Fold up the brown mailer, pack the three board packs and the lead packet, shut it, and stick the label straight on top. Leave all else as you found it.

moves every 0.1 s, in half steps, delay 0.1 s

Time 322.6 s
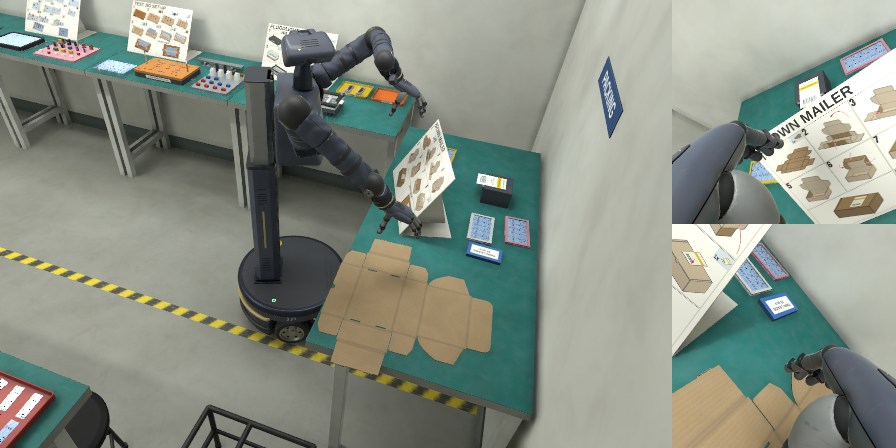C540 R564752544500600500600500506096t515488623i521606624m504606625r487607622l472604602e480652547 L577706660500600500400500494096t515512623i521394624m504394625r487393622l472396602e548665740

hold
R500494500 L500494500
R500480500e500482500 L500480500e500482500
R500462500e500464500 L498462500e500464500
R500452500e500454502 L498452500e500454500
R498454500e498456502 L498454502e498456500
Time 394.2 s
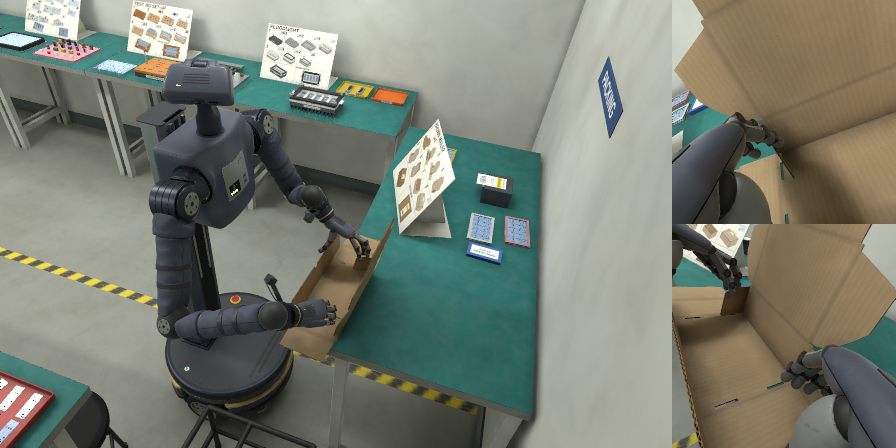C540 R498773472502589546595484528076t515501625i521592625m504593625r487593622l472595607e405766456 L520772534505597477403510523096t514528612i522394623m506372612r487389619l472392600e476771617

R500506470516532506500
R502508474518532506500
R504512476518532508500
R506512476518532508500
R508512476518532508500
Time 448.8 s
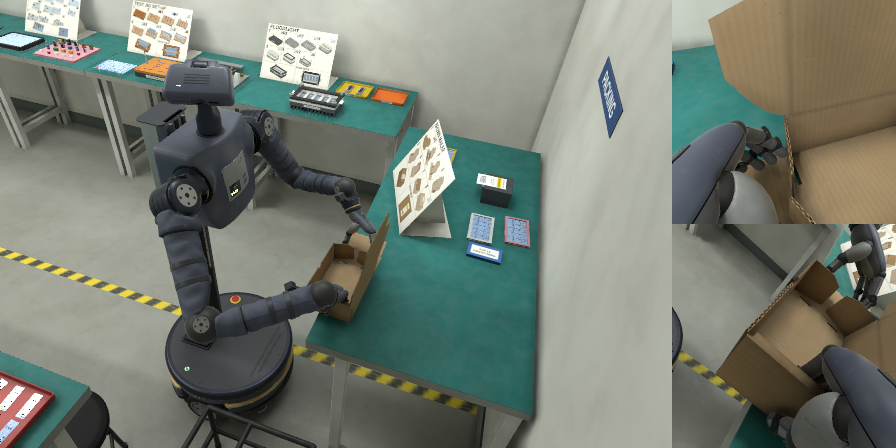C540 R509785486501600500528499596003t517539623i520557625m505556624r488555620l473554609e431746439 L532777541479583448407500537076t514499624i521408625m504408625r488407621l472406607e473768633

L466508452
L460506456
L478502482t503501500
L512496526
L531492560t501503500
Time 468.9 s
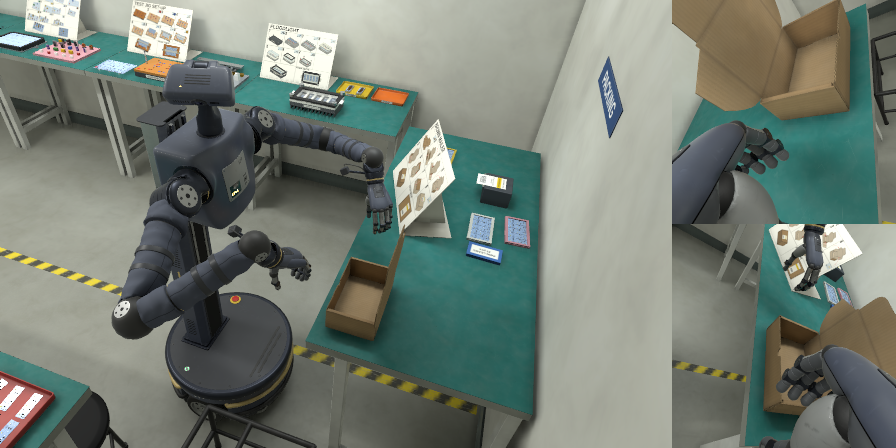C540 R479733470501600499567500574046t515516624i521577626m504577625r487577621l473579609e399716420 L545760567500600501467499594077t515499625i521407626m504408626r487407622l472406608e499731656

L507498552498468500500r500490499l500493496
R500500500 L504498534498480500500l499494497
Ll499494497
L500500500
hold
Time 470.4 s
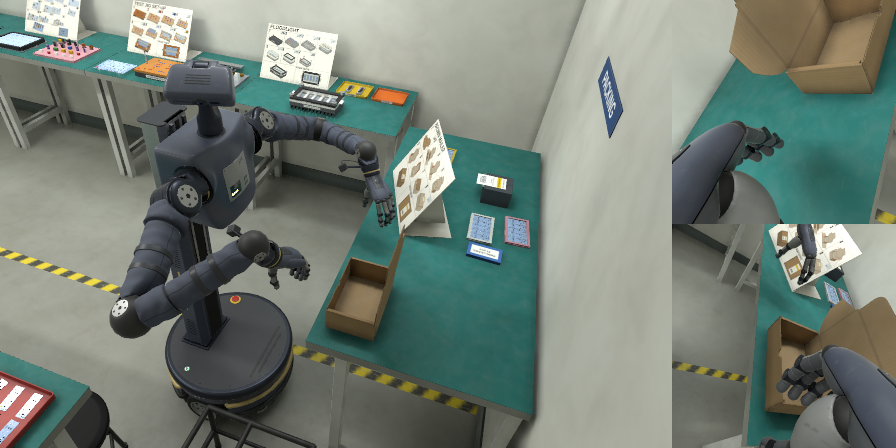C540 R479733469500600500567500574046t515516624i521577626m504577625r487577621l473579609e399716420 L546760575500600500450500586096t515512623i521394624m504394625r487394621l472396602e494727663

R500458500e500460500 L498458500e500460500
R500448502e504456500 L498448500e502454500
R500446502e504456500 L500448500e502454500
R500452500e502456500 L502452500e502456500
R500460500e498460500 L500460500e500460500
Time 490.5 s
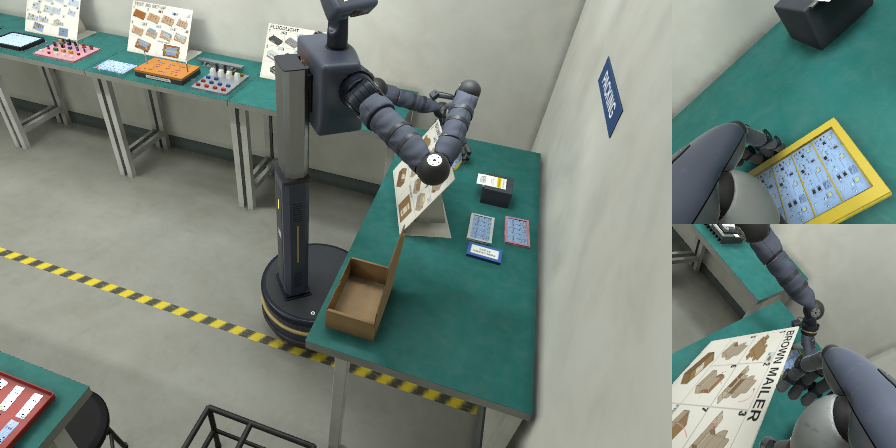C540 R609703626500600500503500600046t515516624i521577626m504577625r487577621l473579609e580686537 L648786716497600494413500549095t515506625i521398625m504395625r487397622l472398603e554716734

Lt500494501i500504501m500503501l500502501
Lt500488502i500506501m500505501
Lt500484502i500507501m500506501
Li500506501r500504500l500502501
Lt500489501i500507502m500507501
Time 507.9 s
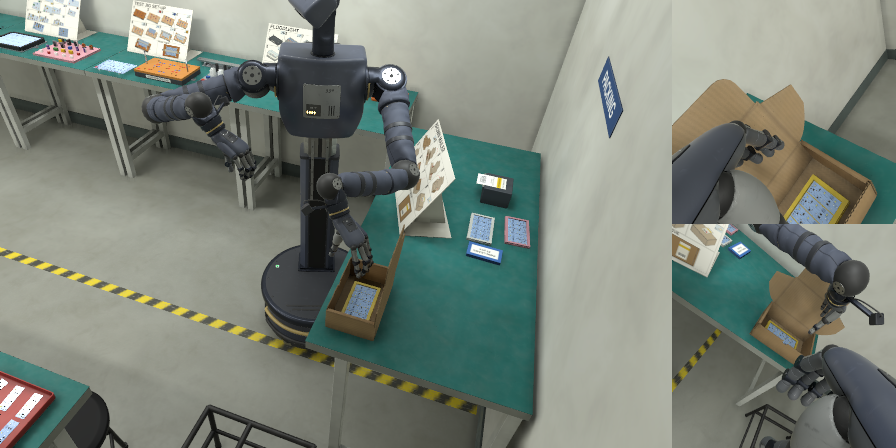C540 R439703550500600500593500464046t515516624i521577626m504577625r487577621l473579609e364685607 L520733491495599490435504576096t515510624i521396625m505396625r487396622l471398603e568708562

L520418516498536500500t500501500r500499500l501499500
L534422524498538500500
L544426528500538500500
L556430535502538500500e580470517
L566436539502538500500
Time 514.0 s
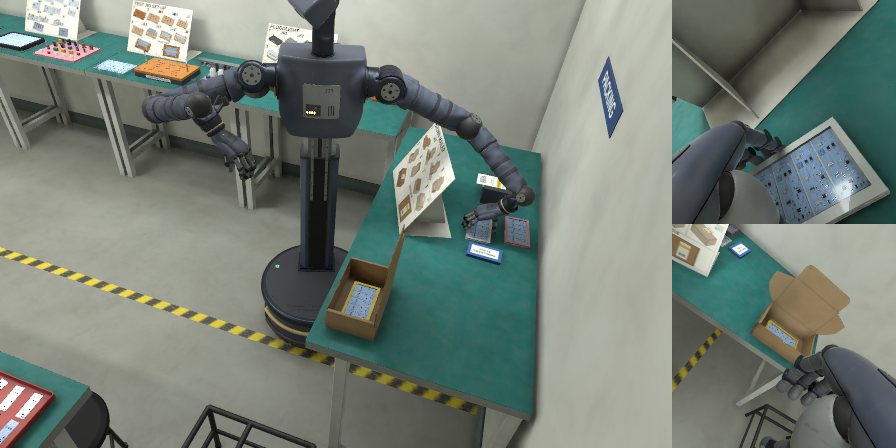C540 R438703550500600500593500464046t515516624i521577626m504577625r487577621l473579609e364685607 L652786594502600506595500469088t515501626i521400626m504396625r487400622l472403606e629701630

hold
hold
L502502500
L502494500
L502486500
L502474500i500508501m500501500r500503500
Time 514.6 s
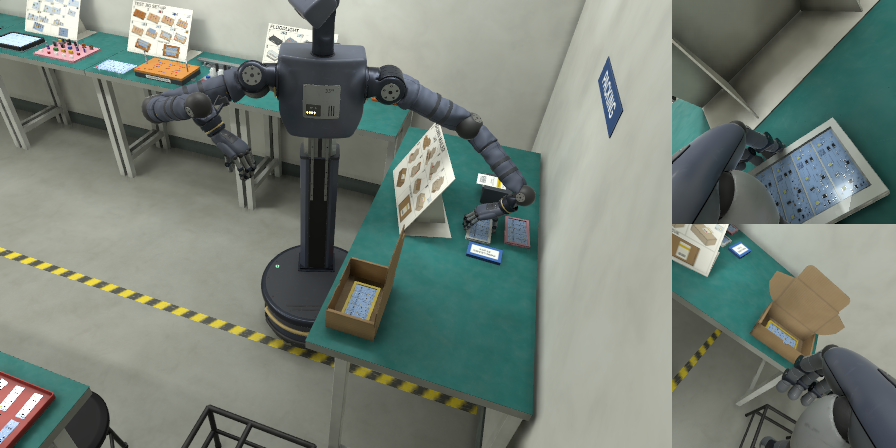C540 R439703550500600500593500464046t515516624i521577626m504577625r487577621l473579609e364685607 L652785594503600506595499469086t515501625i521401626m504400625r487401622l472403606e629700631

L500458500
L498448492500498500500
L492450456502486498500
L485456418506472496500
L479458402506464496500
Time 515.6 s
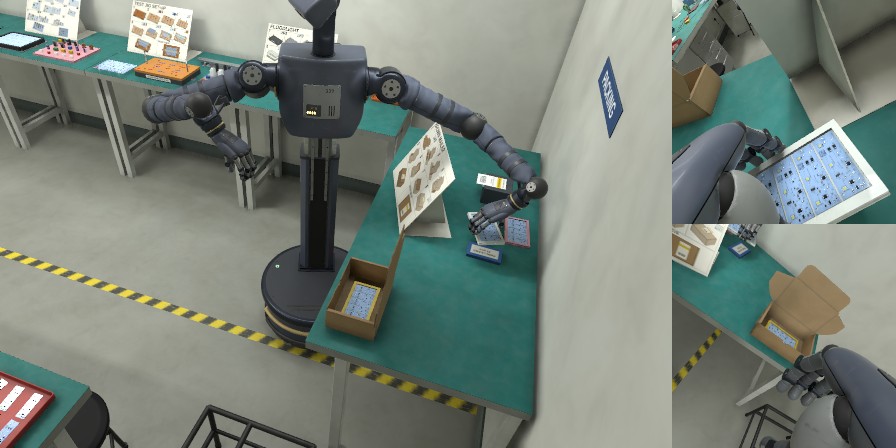C540 R439703550500600500593500464046t515516624i521577626m504577625r487577621l473579609e364685607 L643759564503599515599495511085t515501625i521402626m504400625r487401622l472403606e630696622

L453436438506460500500e504486494
L449434443504462500500e508480500
L445430449504462502500
L440428455504462502500
L434430459502460502500
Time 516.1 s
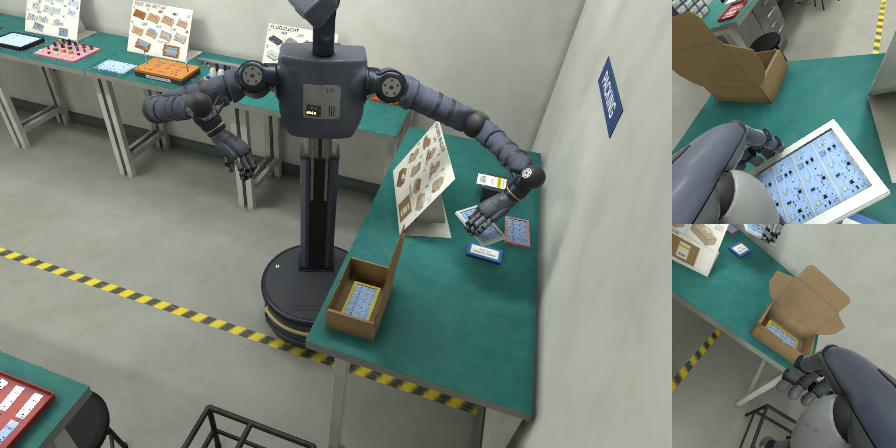C540 R439703550500600500593500464046t515516624i521577626m504577625r487577621l473579609e364686607 L631743549497598520590494543085t515501625i521402626m504400625r487401622l472403606e631693621

L430430461502460502500
L428430463504462502500t500488500i499508501m500502500r501503501l500501501
L424430465504462504500
L420432469502460504500
L418432473502462502500t500486501i500509501m500503500r500502500l500502501
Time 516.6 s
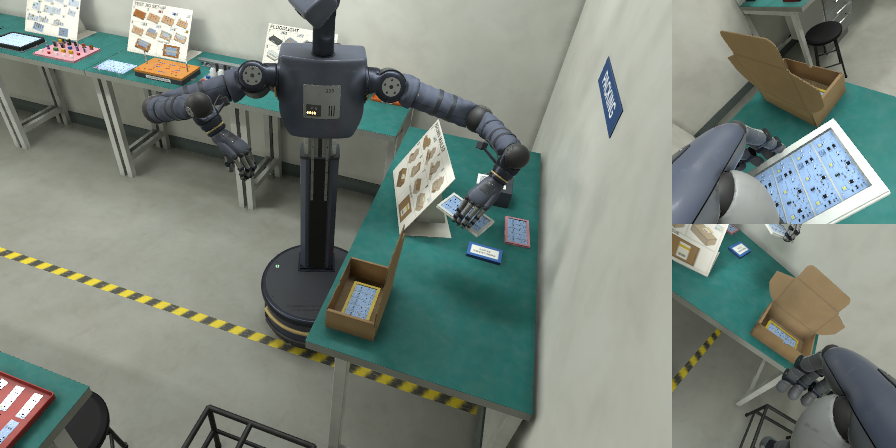C540 R439703550500600500593500464046t515516624i521577626m504577625r487577621l473579609e364686607 L609722538488597520567493574085t515501625i520402626m504400625r488402622l472404606e633687621

L414436475502462502500
L410440475502462504500
L408446475502462504500
L406450473502462502500
L404456473502462502500
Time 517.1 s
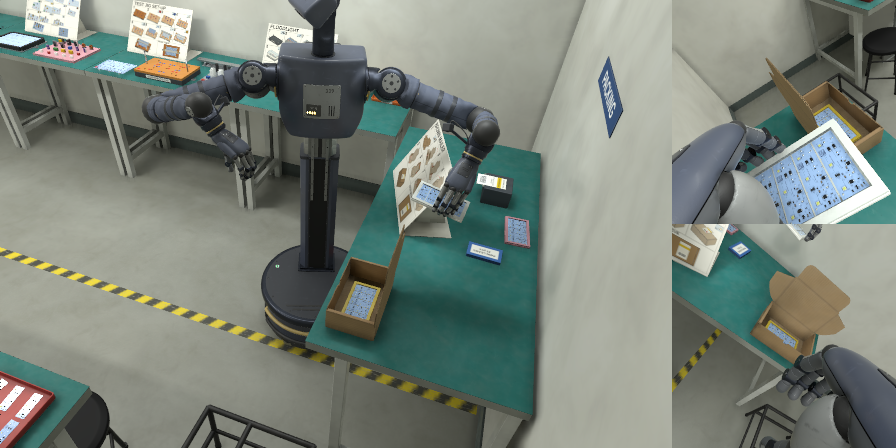C540 R439703550499600500593500464046t515516624i521577626m504577625r487577621l473579609e364686607 L585706531480597516537492593085t515501625i521402626m504401625r487402622l472405607e630689611

L400462471502462502500
L398470469502462502500
L398478467502460502500
L398490465504460502500
L400502463504462500500
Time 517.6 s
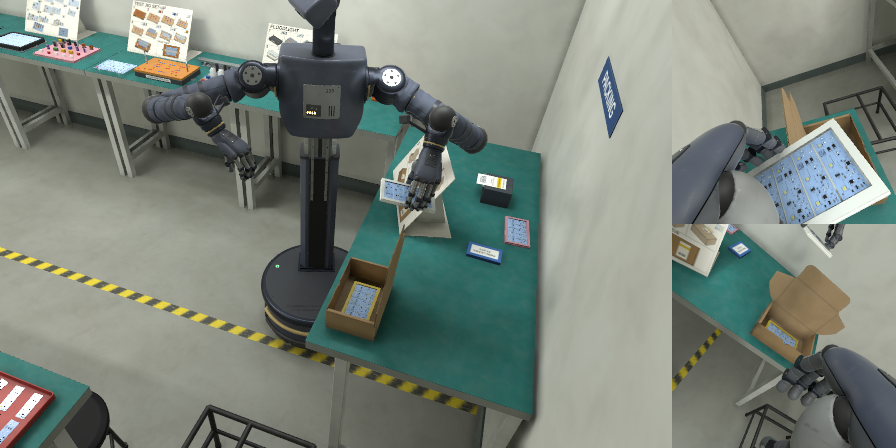C540 R439703550499600500593500464046t515516624i521577626m504577625r487577621l473579609e364686607 L557697522474596510501490600085t515501625i521402626m504401625r487402622l472405607e616694586

L404516459504462500500
L408528455504462500500
L418542453504462498500
L426556453502462498500
L438568453502464498500
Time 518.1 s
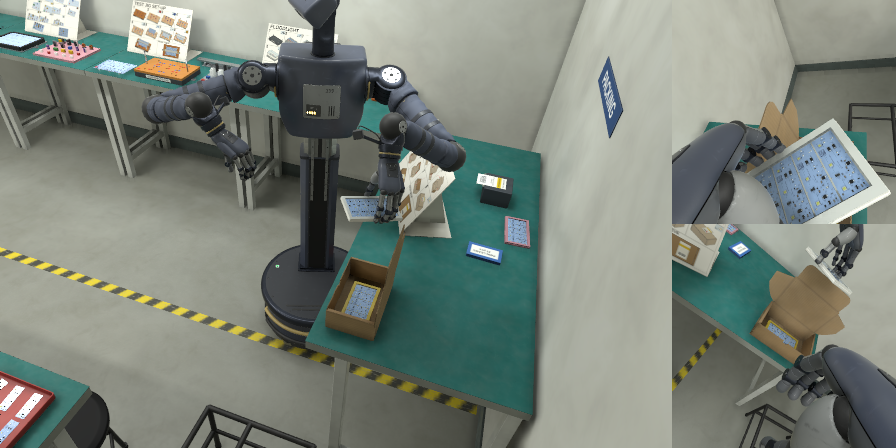C540 R439703550499600500593500464046t515516624i521577626m504577625r487577621l473579609e364686607 L533705509472596504466486593085t515501625i521402626m504401625r487402622l472405607e594698567

L448578455504464496500
L462586460504462496500
L474590464502462494500
L488592470500464492500
L498592476500464492500e460524500
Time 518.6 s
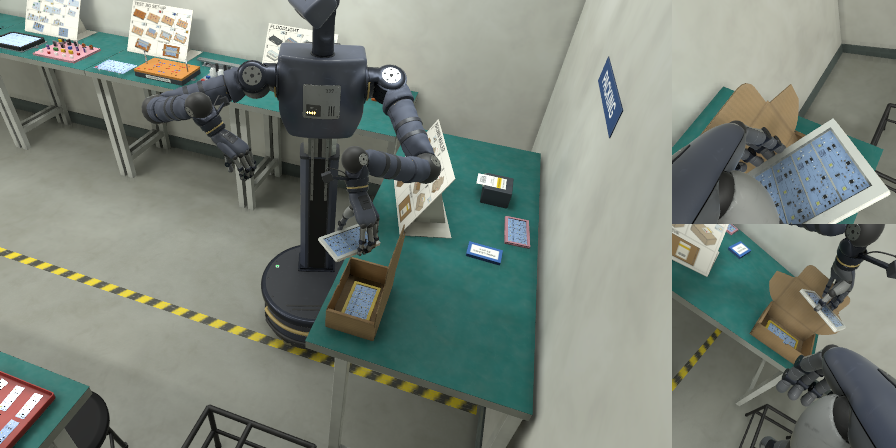C540 R439703550500600500593500464046t515516624i521577626m504577625r487577621l473579609e364686607 L521727497476597498436486575085t515501625i521402626m504401625r487402622l472405607e577705563

L508588486502464492500e466522504
L516582494502464490500e468522506
L522576502502464488500
L528570508502466488500
L534564516502466486500
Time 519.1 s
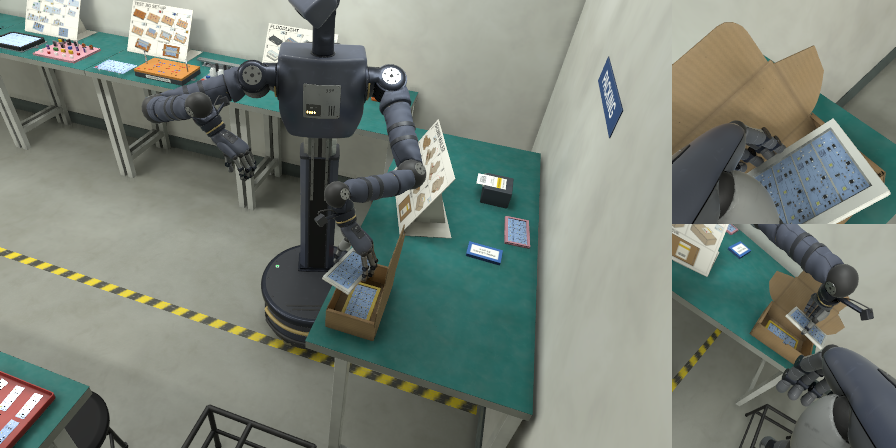C540 R439703550500600500593500464046t515516624i521577626m504577625r487577621l473579609e364685607 L525750495487599494413492549085t515501625i521402626m504401625r487402622l472405607e569712565

L534554520504468486500
L522530514502480492500
L508510506500492496500
hold
hold
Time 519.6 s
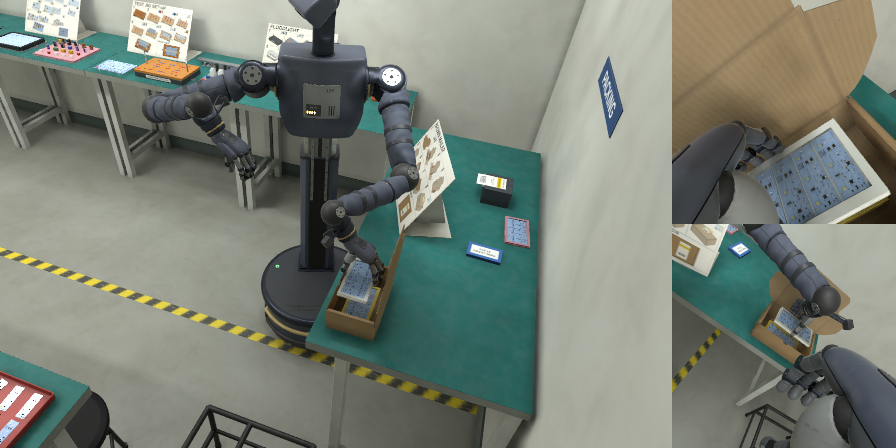C540 R439703550500600500593500464046t515516624i521577626m504577625r487577621l473579609e364685607 L531759498497600494405499531085t515501625i521402626m504401625r487402622l472405607e566714566

hold
Li500510502r500503500
L504522498
L514562494
L518588494
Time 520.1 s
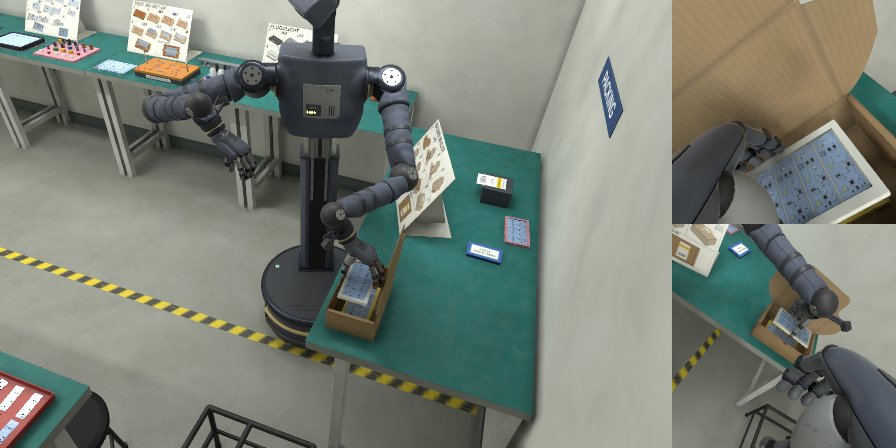C540 R439703550500600500593500464046t515516624i521577626m504577625r487577621l473579609e364685607 L533765498497600494405499531085t515501625i521402626m504401625r487402621l472405607e565716567

L514594494e490518512
L508576496
L504544500
L500518502
hold
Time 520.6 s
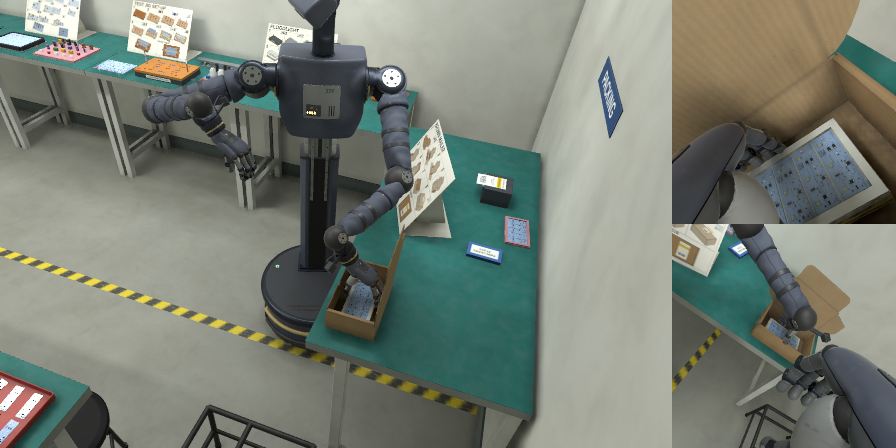C540 R439703550500600500593500464046t515516624i521577626m504577625r487577621l473579609e364685607 L535782497497600494405499531085t515501625i521402626m504401625r487402621l472405607e563719570

hold
hold
Lt500492501i500505501m500501500r500502500
Lt500499500i500501500m500500501r500499500
Lt500501500i500498500m500498500r500498500l500499499
Lt500501500l500498499
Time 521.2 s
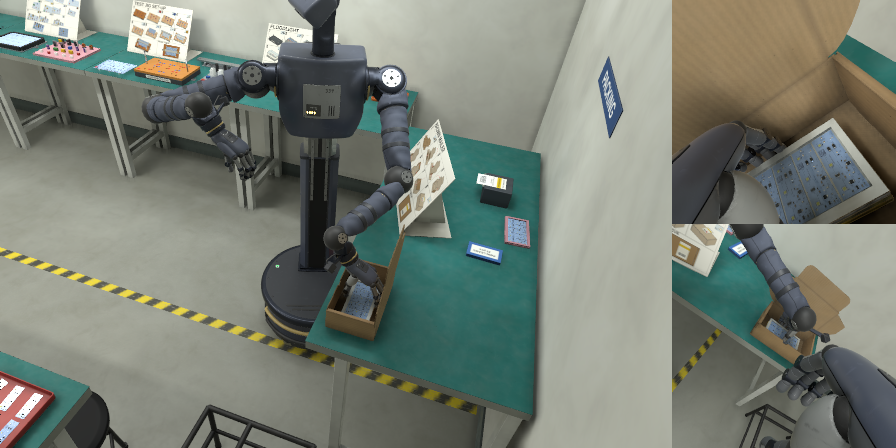C540 R439703550500600500593500464046t515516624i521577626m504577625r487577621l473579609e364685607 L535782497497600493405499532088t516503624i521401626m504400625r487401621l472406607e563720570

Ll500498499
Lt500502500i500499500m500498500r500498500l499496498
Lt500504500i500497499m500497500r500496500l499495498
Lt500504500i500498500r500496500l499494498
Lt500503500l500493496
hold
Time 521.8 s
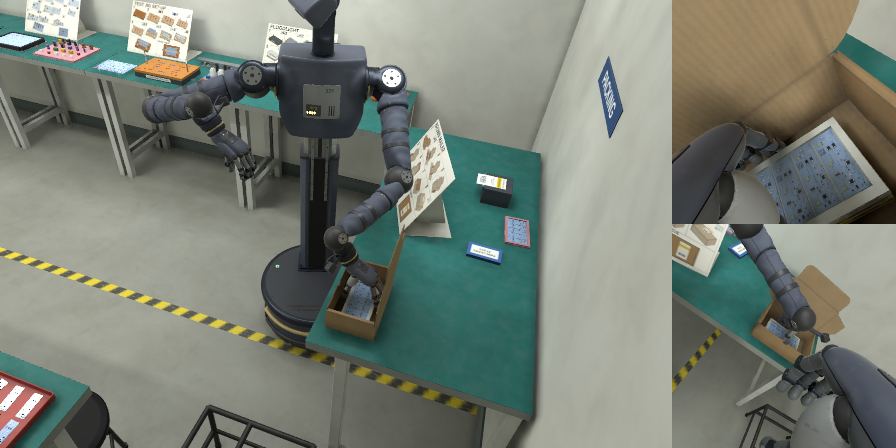C540 R439703550500600500593500464046t515516624i521577626m504577625r487577621l473579609e364685607 L535782497497600494405499532096t515508624i521398626m504396625r487396621l472402606e563720570

hold
Lt500501500
Li500499500
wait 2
L500464500
L500430500
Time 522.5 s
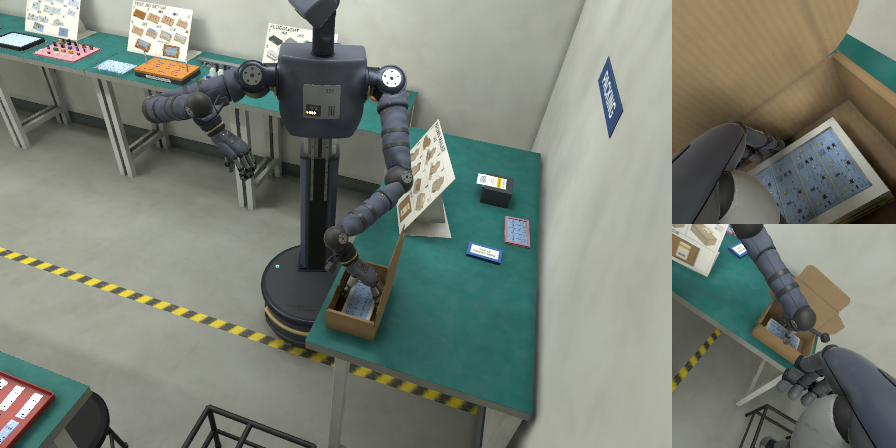C540 R439703550500600500593500464046t515516624i521577626m504577625r487577621l473579609e364685607 L535782497497600494405499532096t515509624i521397625m504396625r487396621l473401605e563720570

L502414500
L500416500500502500500
L484410496494514502500e524472484
L472404492488526502500t500501500l499496498
L470400494484532502500
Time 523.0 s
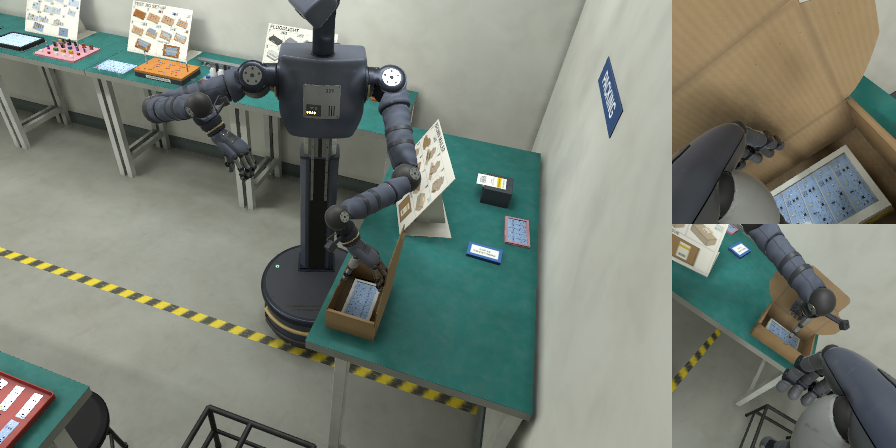C540 R439703550500600500593500464046t515516624i521577626m504577625r487577621l473579609e364685607 L533757496495599490408500538096t515509624i521397625m504396625r487396621l473401605e570713566

L474400496484534504500
L482398500484534504500e540468492
L490396504484534504500e546464492
L502396510484534502500e552466499
L516398518484532502500e560468507
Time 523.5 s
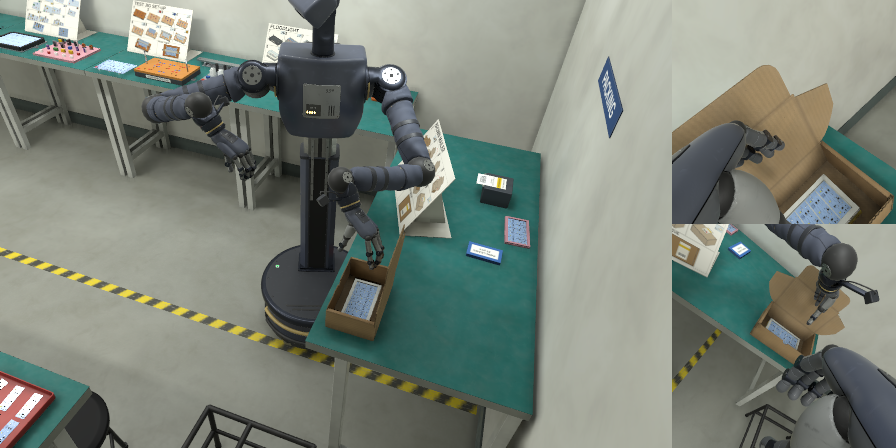C540 R439704550500600500593500464046t515516624i521577626m504577625r487577621l473579609e364686607 L527729495488597477424506565096t515510624i521397625m504396625r487396621l472398603e582704564

L538408528486528498500e572468519
L558422539488522496500
L576444547492514494500
L588468549496506490500i500499500m500499500r500499500l500499499
L594488549498498488500
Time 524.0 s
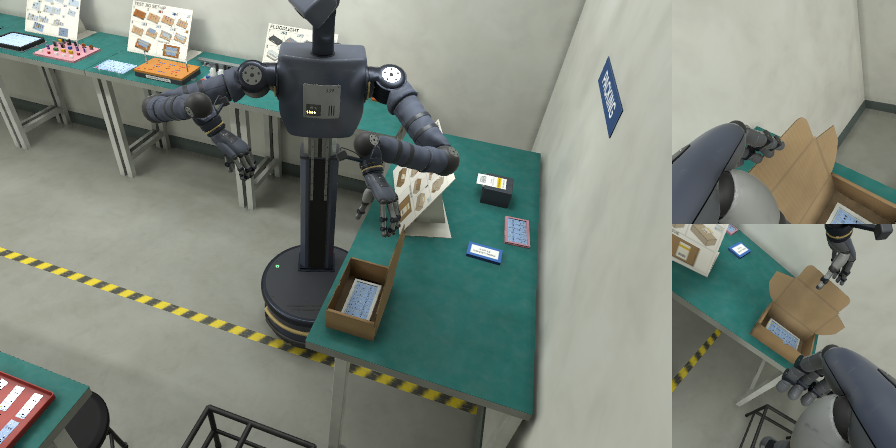C540 R439703550500600500593500464046t515516624i521577626m504577625r487577621l473579609e364685607 L539709504485594470439516578096t515510624i521397625m504396625r487396621l472398603e598698571

L594502547500492488500t500501500e573480559
L594514545504488488500
L594524543506484490500
L594532543508482490500
L594536541510482490500
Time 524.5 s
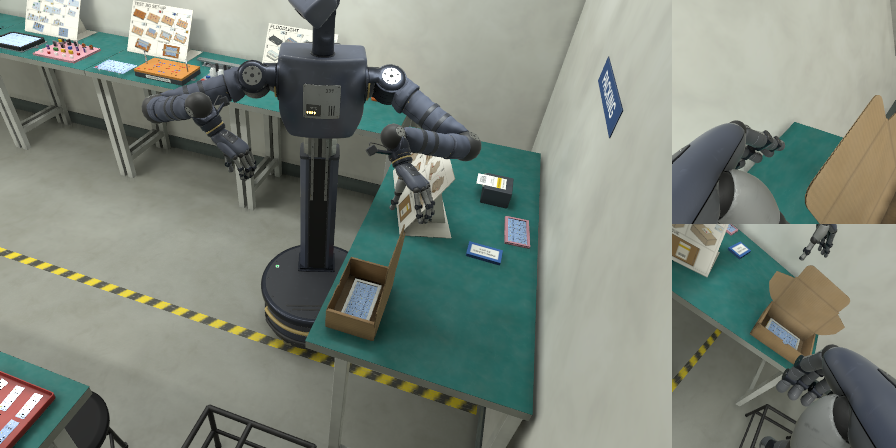C540 R439703550500600500593500464046t515516624i521577626m504577625r487577621l473579609e364685607 L565710516498595470435521573096t515511623i521397625m504395625r487395621l473400605e617694587

L592540539510480492500
L590542537510480494500i500498499m500499500r500499500l499496498
L588546535512478494500
L588550535512478496500e529470554
L588552535512478498500e527466554
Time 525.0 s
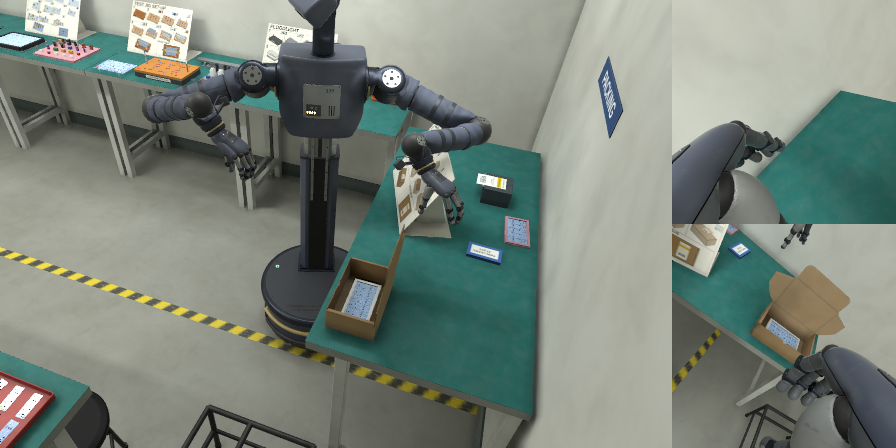C540 R439703550500600500593500464046t515516624i521577626m504577625r487577621l473579609e364686607 L592723529510598481423519561096t516511623i521399626m504395625r487394621l472397603e630688608

L588552535512480500500t500501499e521468552
L588554537512480502500e518468548
L586554537512480502500t500501500e518464544
L586552539510482504500
L586552541508484506500
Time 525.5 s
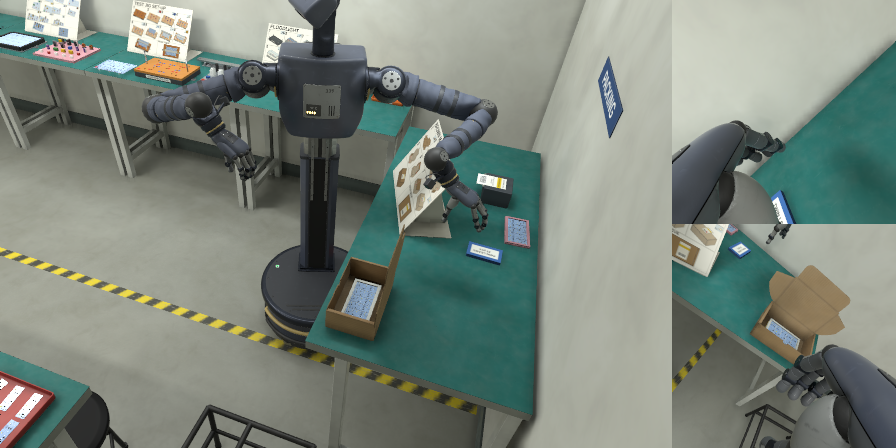C540 R439703550500600500593500464046t515516624i521577626m504577625r487577621l473579609e364685607 L616738539510599494412512547096t515512623i521399626m504395625r487394621l472396603e634678621

L584552545508484506500
L584552549506486506500i500495498m500499500r500499500l500499500
L583548551504488508500
L583546553502490508500
L581544557500490506500
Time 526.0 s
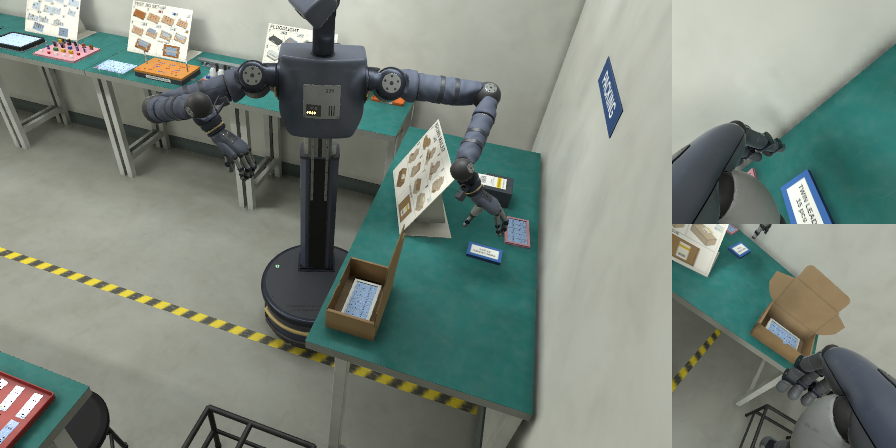C540 R439703550500600500593500464046t515516624i521577626m504577625r487577621l473579609e364685607 L637751551504600501407504536096t516512623i521399626m504394625r487393621l472397603e636669629

L581542561500492506500
L581538563498494504500
L579536565498494504500
L577536569496494504500
L577534569496496502500
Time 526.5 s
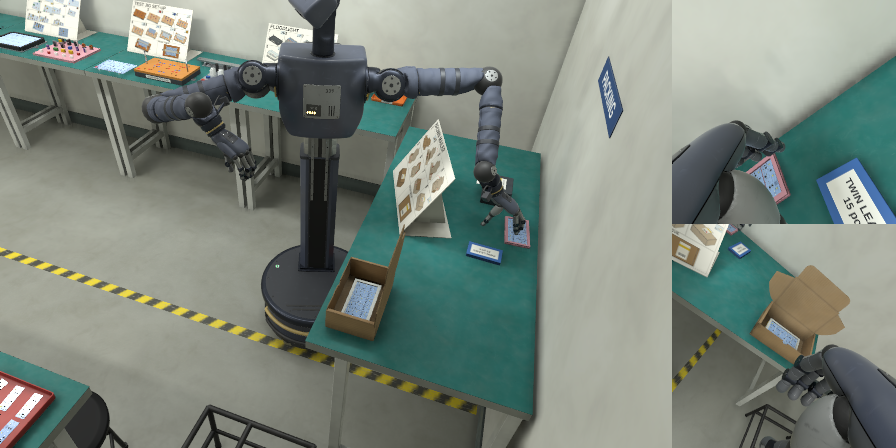C540 R439703550500600500593500464046t515516624i521577626m504577625r487577621l473579609e364685607 L661763569498600500404498529096t516512623i521399626m504394625r487393621l472397603e636658635

L579530571496496502500
L577530573494496502500
L577528573494498500500
L569526569494500500500
L542514542
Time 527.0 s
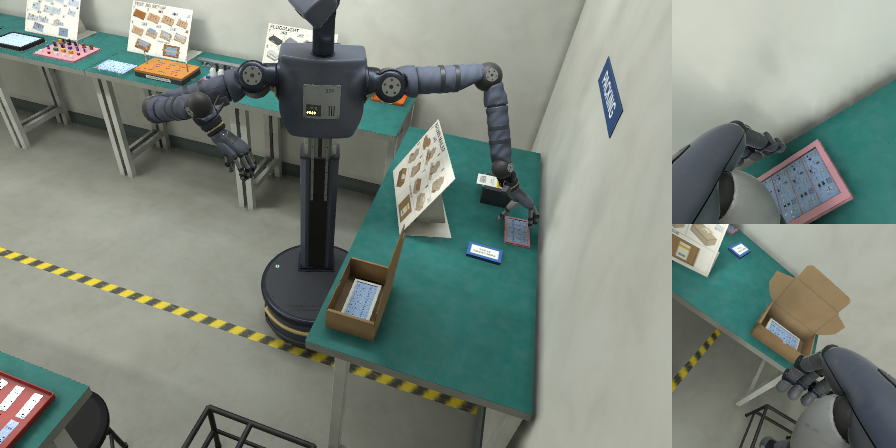C540 R439703550500600500593500464046t515516624i521577626m504577625r487577621l473579609e364685607 L682772589496600495404498526096t516512623i521399626m504394625r487393621l472397603e635658636

L514504514
hold
hold
hold
hold
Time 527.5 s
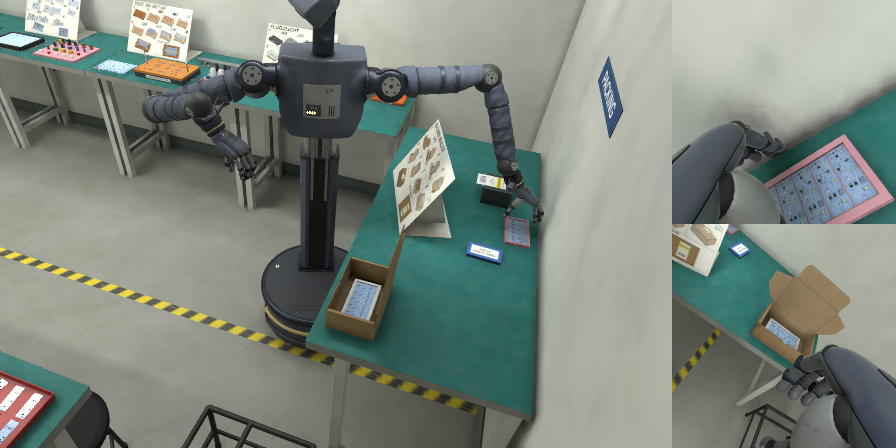C540 R439703550500600500593500464046t515516624i521577626m504577625r487577621l473579609e364685607 L686773593497600494404498526096t516512623i521399626m504394625r487393621l472397603e636658636

hold
L500500498
hold
hold
hold
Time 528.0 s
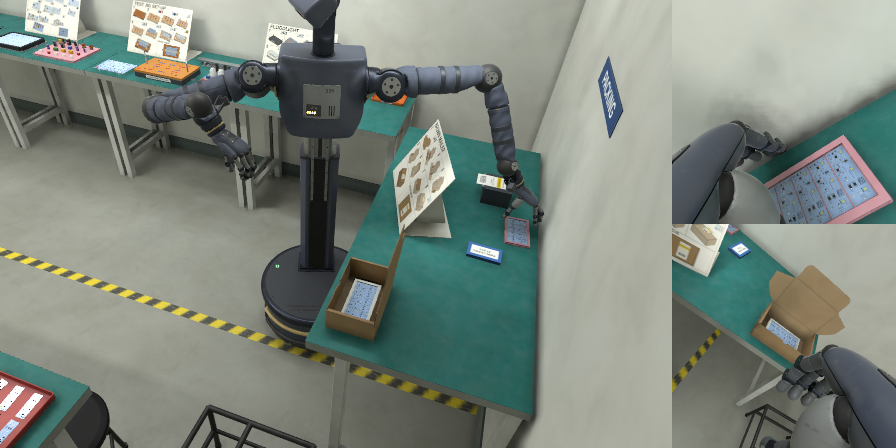C540 R439703550500600500593500464046t515516624i521577626m504577625r487577621l473579609e364685607 L686773592497600494404498526096t516512623i521399626m504394625r487393621l472397603e636658636

L504538498
L508572498
L506570498
L504542498
L500518500
